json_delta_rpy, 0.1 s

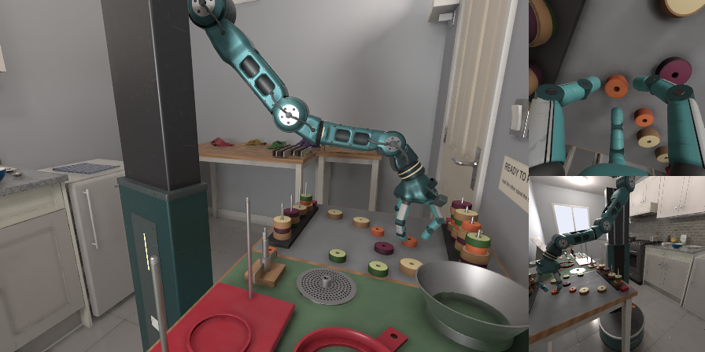R 303 -485 897, 0 0 -100, -27 96 0, 51, tips 0 -34 152, 29 17 152, -29 17 152. Base. Camera -469 -625 1231, 75 62 -25, 64 -77 -2

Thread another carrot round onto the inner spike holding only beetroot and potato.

{"arm": {"position": {"x": 0.4, "y": -0.3, "z": -4.5}, "grip": 0.29}}
